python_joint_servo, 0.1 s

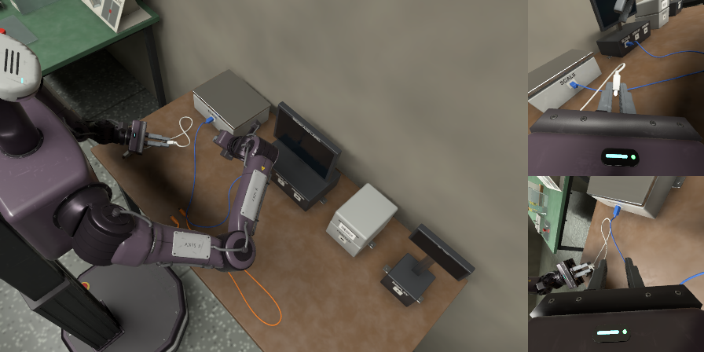R joints 49 32 -51 83 -65 1 -84, 546 -9 977, 9 74 -67, 45 -63 -63, 30. L joints 48 66 -119 106 46 7 -146, 436 159 901, 73 -65 -23, -68 -63 -37, 11. Torso joints 805. Base. Camera 37 -641 2069, 41 34 -85, 73 -68 8
right.servo_j([0.861, 0.565, -0.897, 1.445, -1.135, 0.018, -1.464])
right.gripper.move(0.030)
left.servo_j([0.836, 1.146, -2.072, 1.853, 0.795, 0.117, -2.554])
left.gripper.move(0.011)
torso.move(0.805)
base.move(0.000, 0.000, 0.000)

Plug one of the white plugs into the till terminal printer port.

right.servo_j([0.885, 0.572, -0.909, 1.448, -1.162, 0.012, -1.477])
left.servo_j([0.882, 1.102, -2.068, 1.775, 0.743, 0.234, -2.591])
left.gripper.move(0.000)
